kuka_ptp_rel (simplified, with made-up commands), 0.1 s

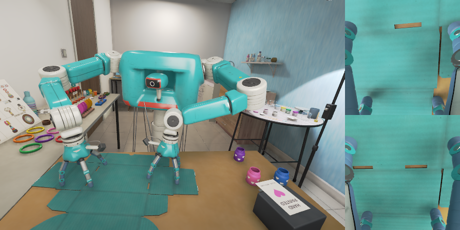R joints 70 38 -78 76 -93 75 -90, 502 -171 32, -9 8 -99, 76 -64 -12, 126, tips 0 -73 123, 72 0 123, 0 67 125, -72 0 123. L joints 73 38 -90 103 -112 66 -48, 414 105 19, 9 -8 -99, -68 -74 0, 126, tips 0 73 123, 73 0 123, 0 -73 123, -72 0 123. Torso joints 432. Base. Camera 919 182 425, -94 -11 -32, -14 99 6

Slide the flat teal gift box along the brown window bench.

R: PTP_REL {A1 -0.03, A2 -0.39, A3 0.00, A4 -1.84, A5 0.25, A6 0.08, A7 -2.38}
R: SET_middle({middle_x 0.0, middle_y 1.1, middle_z -0.2})
